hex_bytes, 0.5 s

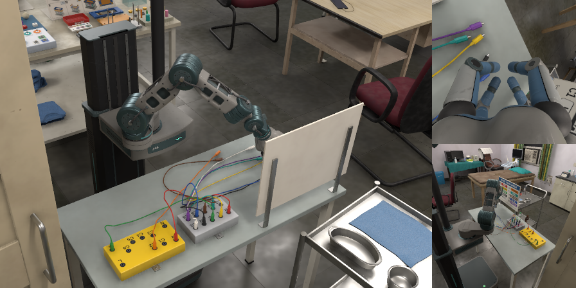R 302 1201 1551, 49 82 29, 68 -15 -72, 29, tips 0 -24 157, 24 0 158, 0 24 158, -24 0 157. Base. Camera 1289, 3 60 80, 100 -5 0

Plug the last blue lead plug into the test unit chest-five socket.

6068346AC6D9A4D30DD24800800800800800800800800800800800800800800800
